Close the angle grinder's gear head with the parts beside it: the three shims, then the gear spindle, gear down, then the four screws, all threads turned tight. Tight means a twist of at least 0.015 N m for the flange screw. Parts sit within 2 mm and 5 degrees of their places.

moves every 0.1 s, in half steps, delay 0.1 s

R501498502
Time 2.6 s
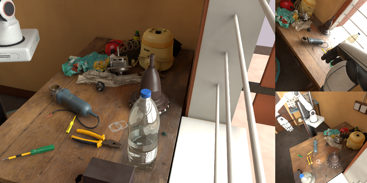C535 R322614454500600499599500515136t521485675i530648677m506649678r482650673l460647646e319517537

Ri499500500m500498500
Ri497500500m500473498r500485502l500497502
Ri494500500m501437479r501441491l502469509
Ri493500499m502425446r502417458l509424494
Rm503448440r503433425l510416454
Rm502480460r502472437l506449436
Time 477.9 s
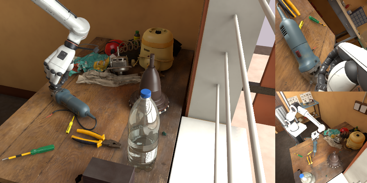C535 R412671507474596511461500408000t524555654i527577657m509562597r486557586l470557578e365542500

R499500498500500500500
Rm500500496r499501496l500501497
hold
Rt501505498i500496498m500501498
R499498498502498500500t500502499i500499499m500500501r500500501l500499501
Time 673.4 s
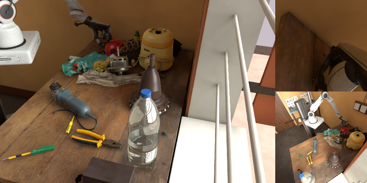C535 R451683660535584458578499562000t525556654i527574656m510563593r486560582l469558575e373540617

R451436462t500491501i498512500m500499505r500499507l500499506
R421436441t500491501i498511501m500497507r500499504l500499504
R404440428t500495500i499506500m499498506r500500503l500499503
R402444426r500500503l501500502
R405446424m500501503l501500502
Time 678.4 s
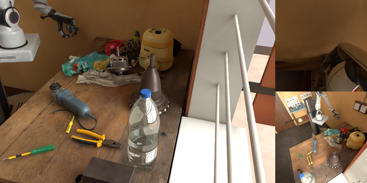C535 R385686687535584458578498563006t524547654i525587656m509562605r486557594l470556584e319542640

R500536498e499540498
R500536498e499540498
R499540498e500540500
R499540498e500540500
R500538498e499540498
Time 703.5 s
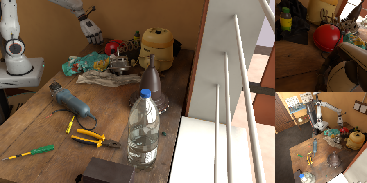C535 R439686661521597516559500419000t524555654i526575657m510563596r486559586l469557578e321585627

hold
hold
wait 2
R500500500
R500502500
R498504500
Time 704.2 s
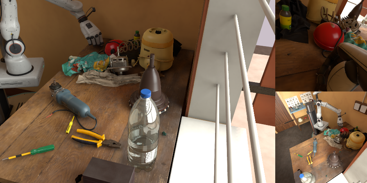C535 R439688662521596516559500419000t524555654i526575657m510563596r486559586l469557578e322585627

R499504498
R499504498
R500504498
R500504500
R498498500
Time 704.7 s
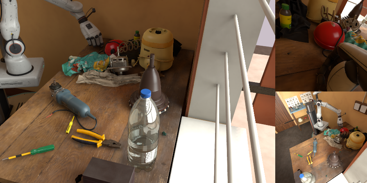C535 R439689661521596516559500419000t524555654i526575657m510563596r486559586l469557578e322585627

hold
hold
R500500498
hold
hold
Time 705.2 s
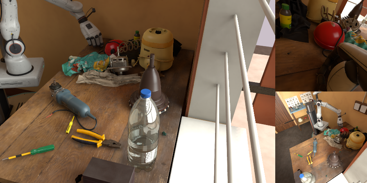C535 R439689661521596516559500419000t524555654i526575657m510563596r486559586l469557578e322585627

Rt500501499i500499499
Rt500501500i500499500
Rt500499500i500501500
Rt500498500i500502500
Rt500497500i500503500
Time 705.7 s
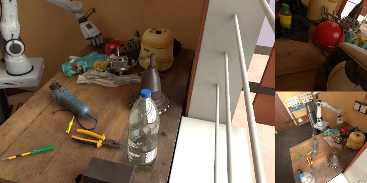C535 R439689661521596516559500419000t524554654i526576657m510563596r486559586l469557578e322585627

Rt500497500i499503500
Rt500493501i499508500m500500502r500500502l500500501
Rt500491501i499508500m500499505r500500503l501499503
Rt500492501m500498505l501498504
Rt501494501m499499505r500500503l501499504
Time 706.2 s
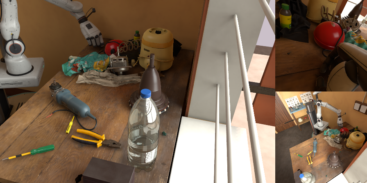C535 R439689661521596516559500419007t524545654i525586657m510561601r486559589l470556581e322585627

Rr500500503
Rt500497501m500501503r500500503l500500502
Rt500499501r500499502l500500502
Rt500503501m500501502r500499502
Rt500504499i500498499r500499501l501500500
R499498498t500507498i501495498m500500497r500500497l501501497
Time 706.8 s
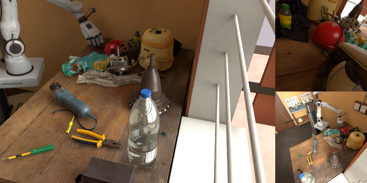C535 R439689661521596516559500419008t525545655i525586656m509562605r486557593l469555585e322585627

R495492497t500508497i501493497m500499495r500500496l501501496
R493486494r500500496l501501496
R495490495t499498502i499504502m500500503r500500503l500500502
Rm500500503r500500503
Rm500500503r500500503
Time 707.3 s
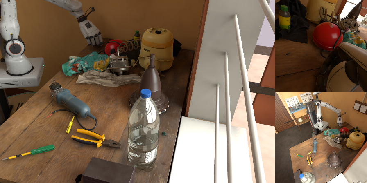C535 R438687661521596516559500419003t524549654i525584656m509561603r486557592l470556583e320584626

Rm499501502r500500502l500499502
R500498500
R499498504503498497500
R500500508503498495500
hold
hold
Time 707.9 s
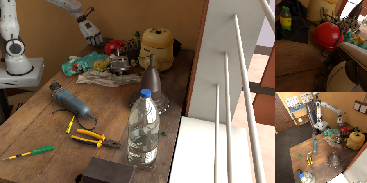C535 R438687662523596517560500420005t524547655i525586657m508562605r486557594l469555585e320584626

hold
R500500500
R500502500
R500504498
R499504498
R499504498
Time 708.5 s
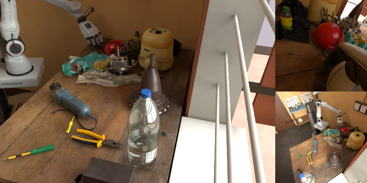C535 R439688662523596517560500420005t524547655i525586657m508562605r486557594l469555585e320584626

R498504500
R500504500
R500506498
R499498498
hold
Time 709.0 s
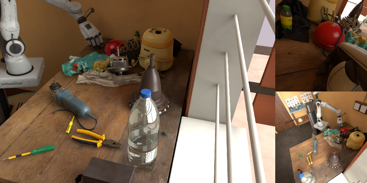C535 R439689662523596517560500420005t524548654i525586656m508562605r486557594l469555585e320584626

Ri501500500
R500500500
hold
hold
Rt500503500i499496500
Rt500505500i499495500
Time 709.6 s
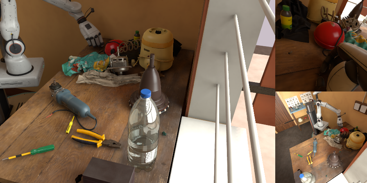C535 R438689662523596517560500420004t524548654i526585657m508562605r486557594l469555585e320585627

Ri500495500
Rt500503500i500495500
Rt500503500i500495500
Rt500503500i500495500
Rt500503500i501495500
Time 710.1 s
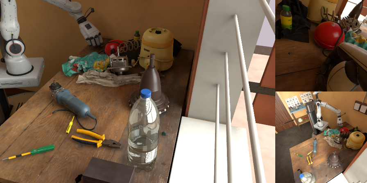C535 R439689662523596517560500420000t524555654i526579657m509562605r486557594l469555585e320585627

Rt500504500i500495500
R500502498t500504500
R500502498t500501499i500498498r500500499l501501499
Rt501502498i501496497m500500496r500500496l501501497
R500500498l501501496
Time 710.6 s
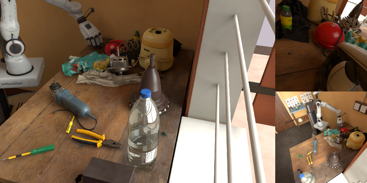C535 R439689662523596517560500420000t524556654i526576657m509562604r486557592l470556584e321585627

Rt501503498m500500495r500500496l501500496
Rt500503499i500497499m500500496r500500496l501501496
Rt500502499i500498499m500500496r500500496
R498498500m500500496r499501497l500501497
Rm500500498r499502498
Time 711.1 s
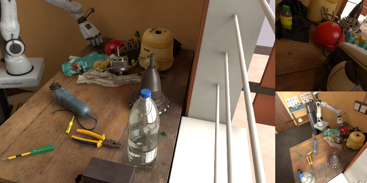C535 R439689662523596517560500420000t524555654i526575657m509562597r486558586l470557578e320585627

hold
R500496498t500503499r500501500l500500501
R500492498
R498488500
R498490500
hold
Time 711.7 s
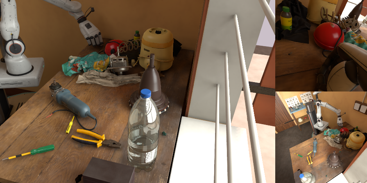C535 R438687662523596517560500420000t524555655i526575657m509562596r486559586l469557578e320584626

R500498498
hold
hold
R502486499498492501500
R507474497495480505500
R513474497492464508500
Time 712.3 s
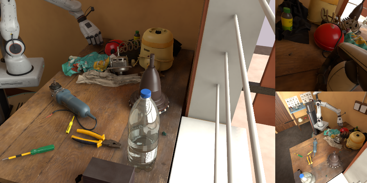C535 R439685662521596517563499423000t524555655i526575657m509562596r486559586l469557578e319584625

R517484498489452512500
R519488496487448513500
R519492498485448511500
R518492500481448510500t500504498r500500499l501500499
R516492500475450509500m500500499
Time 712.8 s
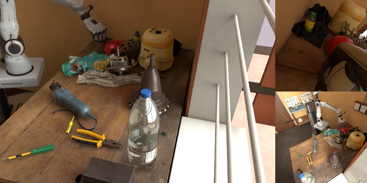C535 R443682661504599510591500458000t524555655i526575657m509562596r486559586l469557578e320584625

R518492502469450509500t501504498i501497499m500501498r500501498l501501498
R515496506465450508500m500501497r500501497l500501498
R513496507459454507500l500501498
R511496507454458504500m500500498
R508498508449460500500
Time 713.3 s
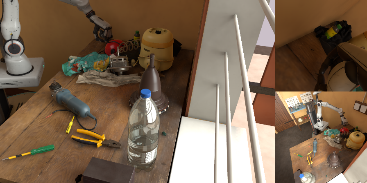C535 R447680661498597475600503503000t525556655i527575657m509563593r486560582l469559575e328586629

R506500508448462496500
R504502507448462492500
R503502505447462490500
R501504504450464486500i500497499
R500504502453464483500
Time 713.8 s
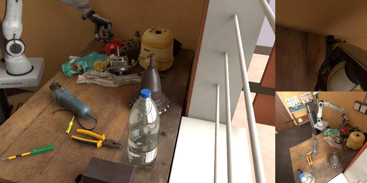C535 R450679660520572434593508536000t525556655i527575657m509563592r486560582l469559575e330587634

R500506500457468480500r499501499
R500510498465472482500
R499516498476480488500
R499520498485488492500
hold
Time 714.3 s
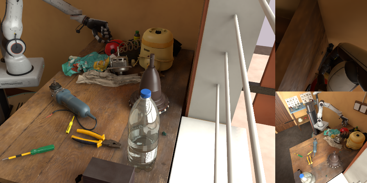C535 R452681660547544423582510556000t525556655i527575657m509563592r485560582l469559575e330587636

R499504498t500503498i500499499m500500501
Rm500500502r500499501l501499501
Rm500500503r500499503l501499502
Rl501499502
R500500498m500500502l501499502
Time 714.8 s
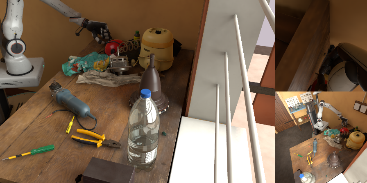C535 R452682660548542423582510556000t524556654i526576657m509563594r486559584l469558576e330588637

R500502498
hold
R498502500m500500501r500499501
R498504500
R499504498
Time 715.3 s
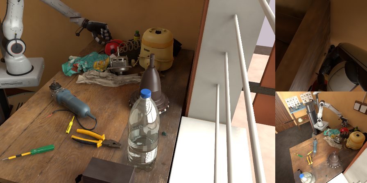C535 R452683660548542423582510556000t524556654i526576657m509563595r486559585l470557578e331588637

R499502498
R499502498
R499504498
R500504498
R500496498
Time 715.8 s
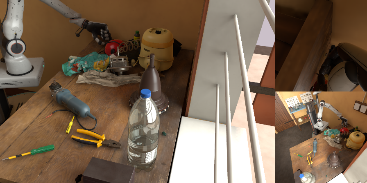C535 R452684660548542423582510556000t524556654i526576657m509562596r486558586l470557578e331588637

R499496498
hold
hold
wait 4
R500500500
hold
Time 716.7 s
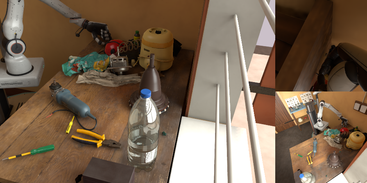C535 R452684660548542423582510556000t524556654i526576657m509562596r486558586l470557578e331588637

R499500498
R499500498502500500500
R499500498505500503500
R500498498511500507500
R501498496518502512500
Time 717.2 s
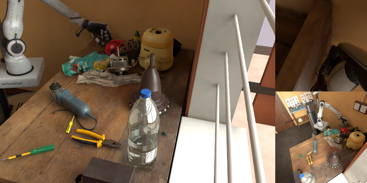C535 R452684660547545424582510557000t523556654i526576657m509562596r486558586l470557578e330587636

R501498494523502518500
R501496494526502520500
R501496494528502521500
R501498494530502521500i501497499r500501499
R501498494530502521500t502504499m500500499r500501498l500501499
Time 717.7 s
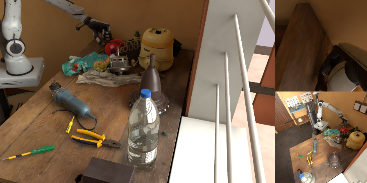C535 R452685660536568436581512558000t523556654i526576657m509563596r486558586l470557578e327586630

R503498495527502518500m500500498r500501497l500501498
R503500495523502516500i500497499m500500497l500501498
R501500496516502510500t502504498r500501498l501501498
Rm500501498
hold
